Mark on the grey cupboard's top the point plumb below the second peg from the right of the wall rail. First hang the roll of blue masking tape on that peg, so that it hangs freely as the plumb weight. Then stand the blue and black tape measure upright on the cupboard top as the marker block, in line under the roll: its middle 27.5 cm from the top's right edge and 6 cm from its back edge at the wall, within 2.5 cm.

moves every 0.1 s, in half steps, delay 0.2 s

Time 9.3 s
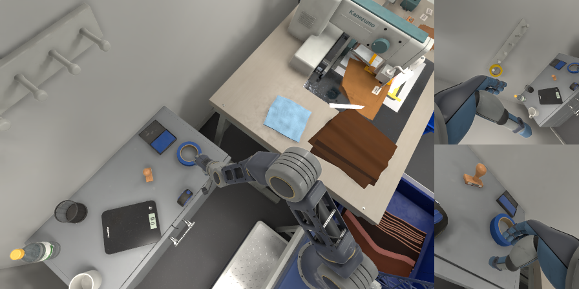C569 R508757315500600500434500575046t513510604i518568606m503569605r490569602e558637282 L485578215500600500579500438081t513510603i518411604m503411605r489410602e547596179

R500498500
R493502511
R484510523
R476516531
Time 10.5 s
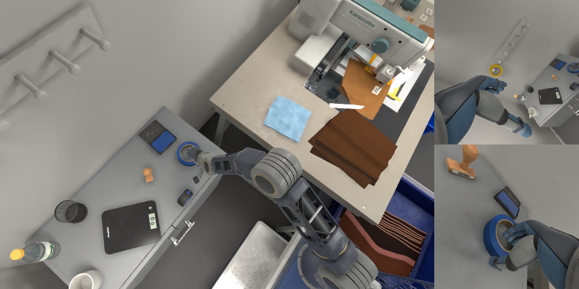C569 R499769327500600500434500575046t513510604i518568606m503569605r490569602e552652286 L485578215500600500579500438081t513510603i518411604m503411605r489410602e548596179

R500502498
hold
hold
Rt500505500i500495500m500495500r500495500
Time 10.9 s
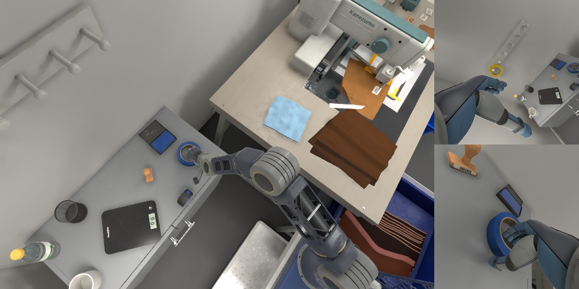C569 R499771327500600500434500575046t513510604i518568606m503569605r490569602e552653287 L485578215500600500579500438081t513510603i518411604m503411605r489410602e548596179

hold
Rt500505500i500495500m500495500r500495500
Rt500504500i500494500m500495500r500495500
Rt500504500i500494500m500495500r500495500
Rt500504500i500494500m500495500r500495500
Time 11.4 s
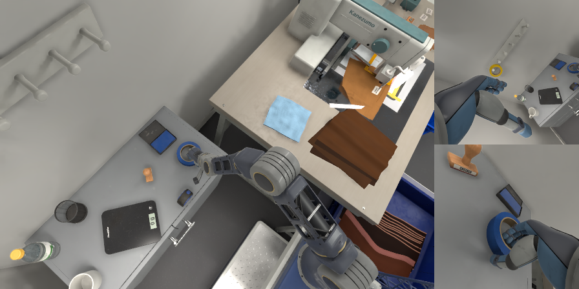C569 R499771327500600500434500575036t513514604i518563606m503564605r490564602e552653287 L485578215500600500579500438081t513510603i518411604m503411605r489410602e548596179

Rt499504500i500494500m500495500r500494500
Rt499504500i500494500m500495500r500494500
Rt500504500i500494500m500495500r500494500
Rt500505500i500494500m500495500r500494500
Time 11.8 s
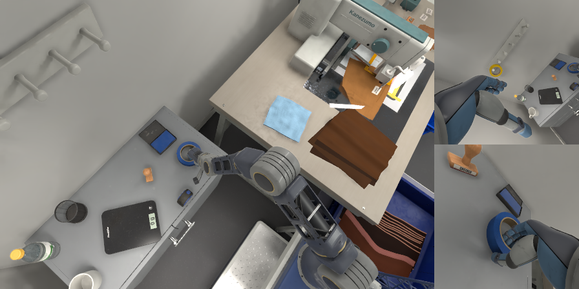C569 R499771327500600500434500575025t513519605i518556606m503558605r490558602e552653287 L485578215500600500579500438081t513510603i518411604m503411605r489410602e548596179

Rt500505500i500493500m500495500r500494500
Rt500500499i500493500m500495500r500499500
Rt500499500i500498500m500495500
Ri500499499m500495500
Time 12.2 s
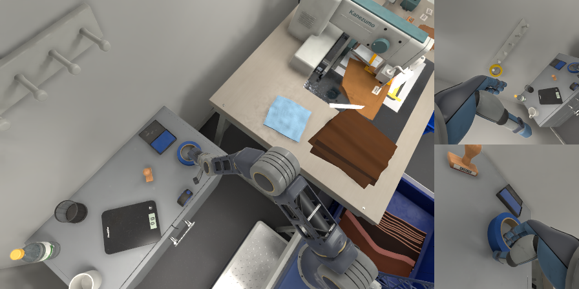C569 R499771327500600500434500575016t513522605i518550606m503552605r489551603e552653287 L485578215500600500579500438081t513510603i518411604m503411605r489410602e548596179

Rm500495500
Rm500495500
Rt500504499i500498499m500500499r500499500
Rt501516496i499492497m500497498r500497499
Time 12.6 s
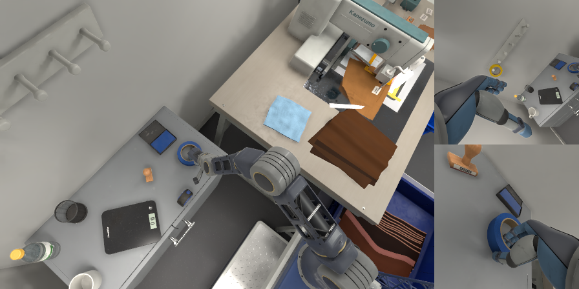C569 R499771327500600500434500575014t513520605i518548606m503546606r490552603e552653287 L485578215500600500579500438081t513510603i518411604m503411605r489410602e548596179

Rt502527491i499486494m500495496r500496499
Rt503532487i499482492m501491495r500495498
R502494499t503530487
R502478499i499481491
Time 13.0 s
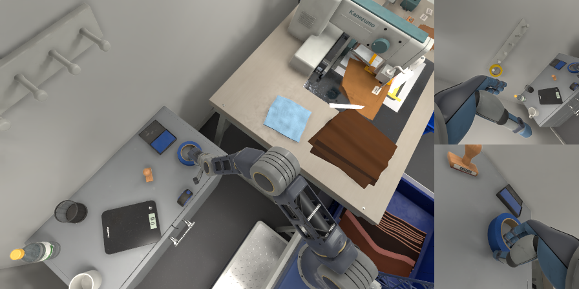C569 R499771327500600500434500575011t513524604i517548605m503546605r489551602e552653287 L485578215500600500579500438081t513510603i518411604m503411605r489410602e548596179

R500460500m500491495
R499434498503500503500i500480491
R497412495505498503500
R492400492511496507500
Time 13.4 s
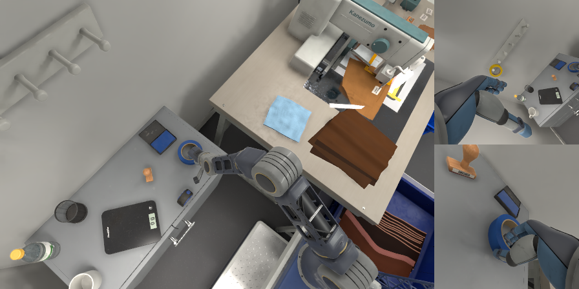C569 R499765327500600500434500575010t514524604i518548606m504546605r489550602e554647285 L485578215500600500579500438081t513510603i518411604m503411605r489410602e548596179

R488396489516494512500
R485394484523492516500
R482396481527490517500t500529488
R479398478528488519500
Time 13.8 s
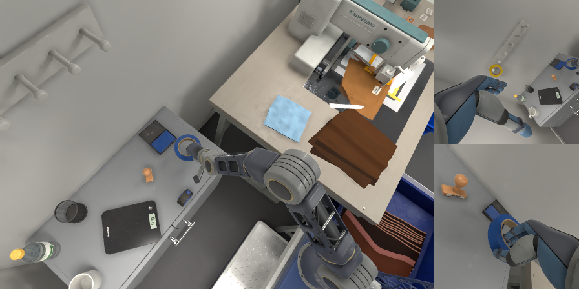C569 R497743326493599510432488572010t514524604i519548606m504546605r489550602e559631278 L485578215500600500579500438081t513510603i518411604m503411605r489410602e548596179

R478398480528488519500e536456480
R480398481528488519500e534458480
R480400481528488519500
R479400478528488519500
